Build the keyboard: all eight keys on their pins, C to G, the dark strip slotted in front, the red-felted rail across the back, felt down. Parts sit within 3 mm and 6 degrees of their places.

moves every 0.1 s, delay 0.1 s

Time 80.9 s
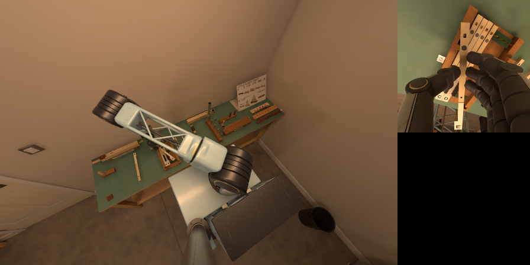C559 R412777382505600503566494575007t500482676i530513678m500513678r470513678e422600338

R515506518502518500500
R514508517502518500500
R512510515501518500500
R507513509501512500500
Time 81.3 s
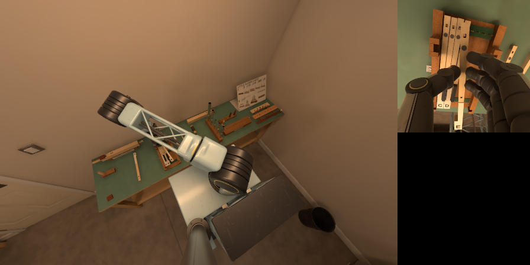C559 R418780389506600504584493554007t500482676i530513678m500513678r470513678e423605341

R504515504501505500500
R501510500
R500503500500501500500
hold
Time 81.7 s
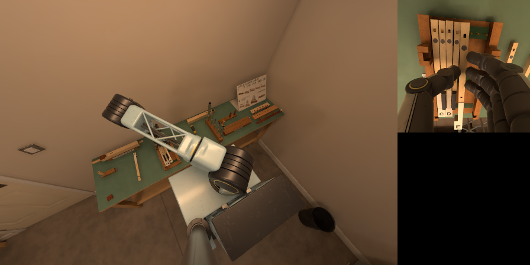C559 R419784390506600504587492549007t500482676i530513678m500513678r470513678e422609342

hold
hold
R500502500500501499500
R500504501499502499500
R500505500
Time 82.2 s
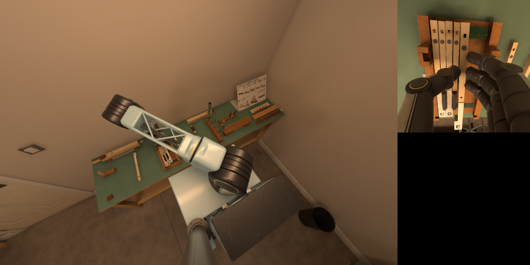C559 R418785390507600504587492548007t500482676i530513678m500513678r470513678e421611340

R500505500500501500500
R501505500
R500505499
R500505500
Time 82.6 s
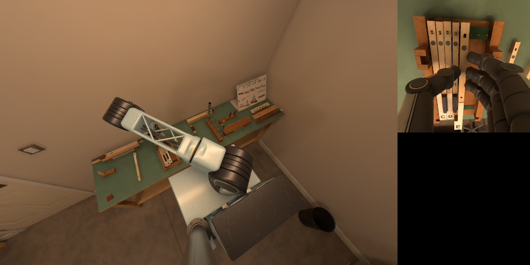C559 R419787390508600504588492547007t500482676i530513678m500513678r470513678e421613341

R500505500
R500505500
R500504500
R500502500
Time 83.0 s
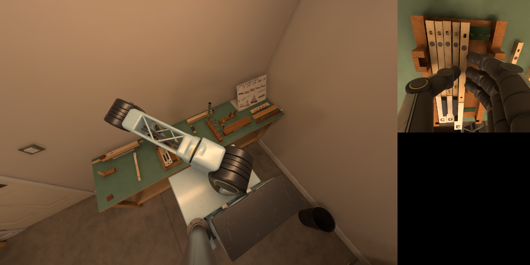C559 R418790390508600504588492547007t500482676i530513678m500513678r470513678e421615341

R501501500
hold
hold
R500499500t500515494i500494498m500492498r500492497
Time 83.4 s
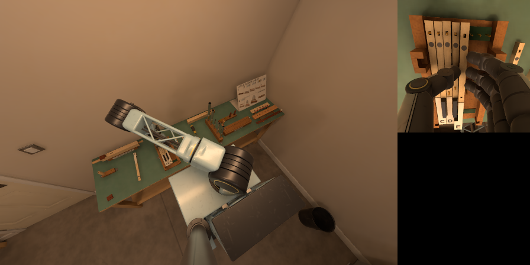C559 R419790390507600504588492547007t500482676i530513678m500513678r470513678e422615341

Rt500505498i500498499m500497499r500497499
Rt500499500i500501500m500501500r500501500
hold
R500499500t500499500i500501500r500501500
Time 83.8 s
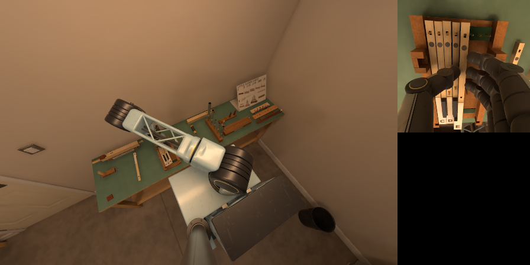C559 R419790390507600504588492547010t500481676i530514678m500514679r470514679e422615341

Rm500501500r500501500
Rt500497500i500504500m500505500r500505500
Rt500496500i500505500m500506500r500506500
Rt500498500
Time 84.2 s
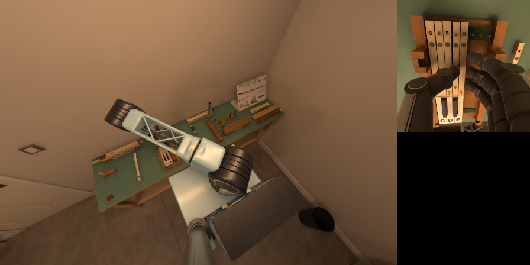C559 R419790390507600504588492547013t500480676i530516678m500516679r470516678e421615341

Ri500503500
R501498500t500499500i500502500
R503491501t500497500i500503500m500503500r500503500
R510484504i500503500
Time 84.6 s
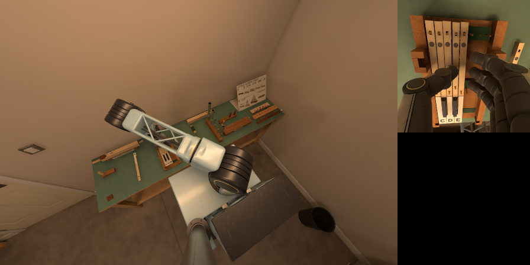C559 R419789390508600504588492547019t500478676i530520678m500520679r470520678e422613341

R524480510
R537481515499500501500
R542486518
R544492519
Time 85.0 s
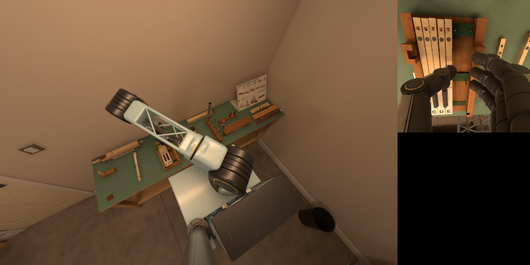C559 R430781395506600503588493547024t500475676i530522678m500522679r470523678e431603354

R545498518
R544504519500499501500
R544511518
R543516518499500501500
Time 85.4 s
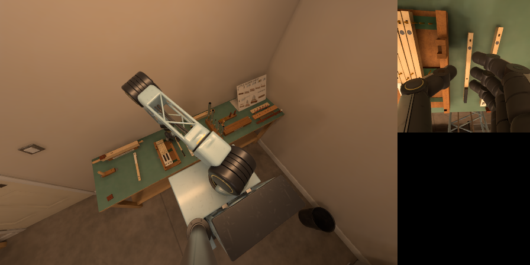C559 R450782403506600503587493548024t500475676i530523678m500522679r470523678e447601373

R539523515
R532526513
R518523508500500501500
R507516503
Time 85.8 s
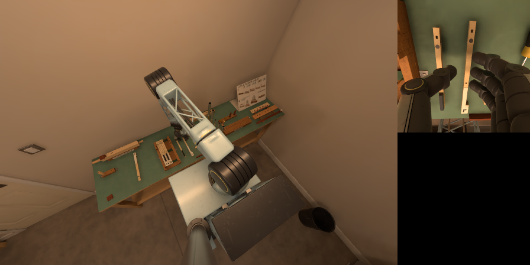C559 R465792408505600502588494548024t500475676i530523678m500523679r470523678e460610386

R501508500
hold
hold
hold
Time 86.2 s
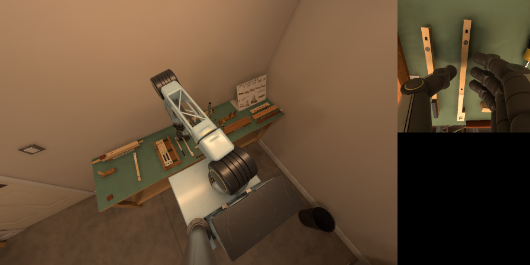C559 R465795409504600502588495548024t500475676i530523678m500523679r470523678e462611387

hold
R501502502500501500500
R501504504500503500500
R501508503
